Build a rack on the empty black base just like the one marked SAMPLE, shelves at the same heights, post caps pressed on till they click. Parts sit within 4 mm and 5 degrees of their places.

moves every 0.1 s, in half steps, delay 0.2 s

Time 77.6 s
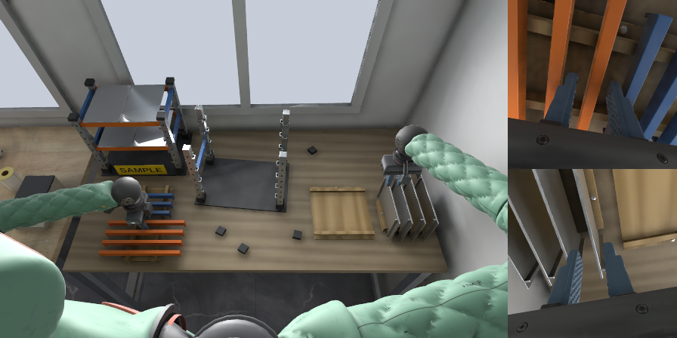C553 R608733404506600500400506501024e622625289 L395767388500600501501499600029e279692341

hold
hold
L498496499
L497484498
L498470499
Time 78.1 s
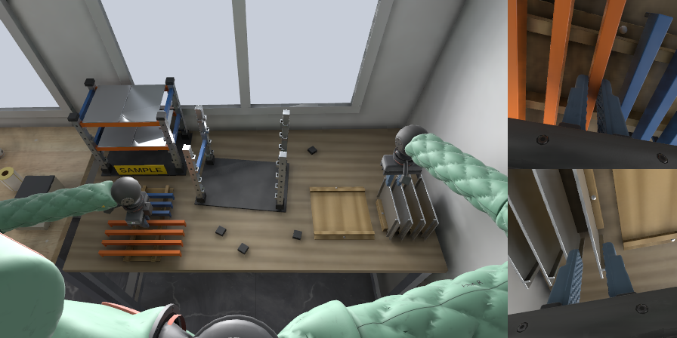C553 R608733404506600500400506501024e622625289 L395767388500600500501500600012e279693341

L500456500
L504444505
L512434519500502500500
L522428533e526484545
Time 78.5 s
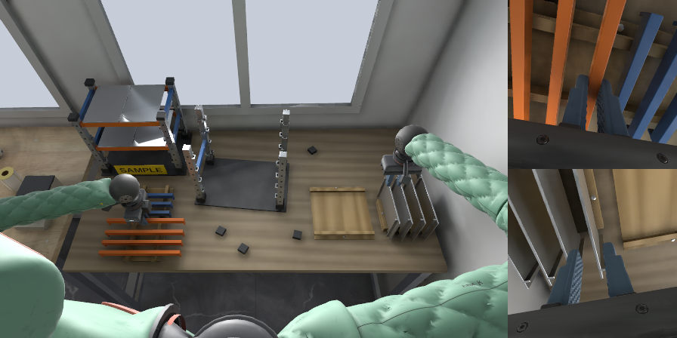C553 R608733404506600500400506501024e622625289 L395761388500600501501499600012e278690342

L533418545500504500500e537482557
L537412550500504500500e543482560
L535402546500506500500e541480559
L527400536e535476553
